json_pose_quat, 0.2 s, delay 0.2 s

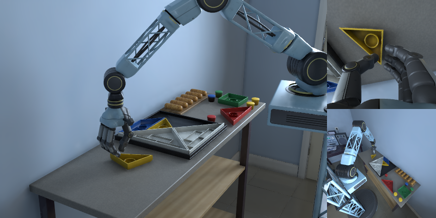R 718 387 69, 0 0 -100, 48 87 0, 14, tips 0 -20 176, 30 17 178, 0 18 178, -30 18 178. Camera -6 1749 805, 34 -87 -35, -93 -36 0
{"arm": {"position": [0.718, 0.387, 0.069], "rotation": [0.001, -0.250, -0.968, 0.001], "gripper": 0.014, "thumb": [0.000, -0.020, 0.176], "index": [0.030, 0.017, 0.178], "middle": [0.000, 0.018, 0.178], "ring": [-0.030, 0.018, 0.178]}}

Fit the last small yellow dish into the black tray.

{"arm": {"position": [0.718, 0.387, 0.036], "gripper": 0.015, "middle": [0.000, 0.018, 0.177]}}
